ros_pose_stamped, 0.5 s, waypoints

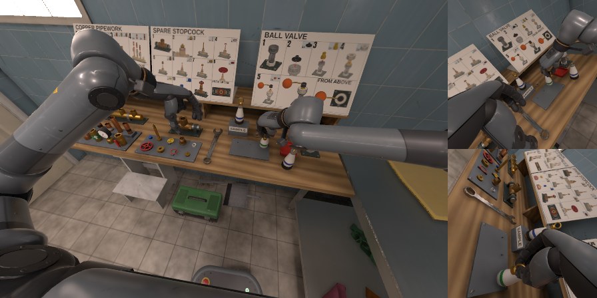R 604 -98 117, 30 -17 -94, 62 78 6, 0, tips 17 43 122, 24 57 124, 6 53 124, -13 42 57. L 468 163 253, -2 -17 -98, -89 44 -6, 57, tips 17 -11 123, 27 -84 125, 6 -84 125, -13 -40 66. Camera 130 11 516, 68 9 -73, 13 -99 0
right_pose: {position: {x: 0.6045, y: -0.0979, z: 0.1165}, orientation: {x: 0.330, y: 0.927, z: -0.030, w: 0.173}}
right_gripper: {position: 0.0000}
right_thumb: {thumb_x: 0.0169, thumb_y: 0.0432, thumb_z: 0.1220}
right_index: {index_x: 0.0244, index_y: 0.0571, index_z: 0.1244}
right_middle: {middle_x: 0.0056, middle_y: 0.0533, middle_z: 0.1240}
right_ring: {ring_x: -0.0134, ring_y: 0.0415, ring_z: 0.0568}
left_pose: {position: {x: 0.4685, y: 0.1628, z: 0.2530}, orientation: {x: 0.522, y: -0.848, z: 0.069, w: 0.052}}
left_gripper: {position: 0.0567}
left_thumb: {thumb_x: 0.0170, thumb_y: -0.0111, thumb_z: 0.1235}
left_index: {index_x: 0.0270, index_y: -0.0845, index_z: 0.1246}
left_middle: {middle_x: 0.0056, middle_y: -0.0842, middle_z: 0.1246}
left_ring: {ring_x: -0.0131, ring_y: -0.0402, ring_z: 0.0663}

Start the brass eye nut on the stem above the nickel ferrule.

right_pose: {position: {x: 0.5839, y: -0.1356, z: 0.1495}, orientation: {x: 0.172, y: 0.971, z: -0.001, w: 0.168}}
right_thumb: {thumb_x: 0.0189, thumb_y: 0.0624, thumb_z: 0.1134}
right_index: {index_x: 0.0234, index_y: 0.0430, index_z: 0.1185}
right_middle: {middle_x: 0.0056, middle_y: 0.0398, middle_z: 0.1165}
right_ring: {ring_x: -0.0134, ring_y: 0.0425, ring_z: 0.0564}
left_pose: {position: {x: 0.4733, y: 0.1074, z: 0.2128}, orientation: {x: 0.580, y: -0.790, z: 0.163, w: 0.112}}
left_gripper: {position: 0.0582}
left_thumb: {thumb_x: 0.0170, thumb_y: -0.0094, thumb_z: 0.1235}
left_index: {index_x: 0.0272, index_y: -0.0838, index_z: 0.1247}
left_middle: {middle_x: 0.0056, middle_y: -0.0846, middle_z: 0.1242}
left_ring: {ring_x: -0.0131, ring_y: -0.0402, ring_z: 0.0672}
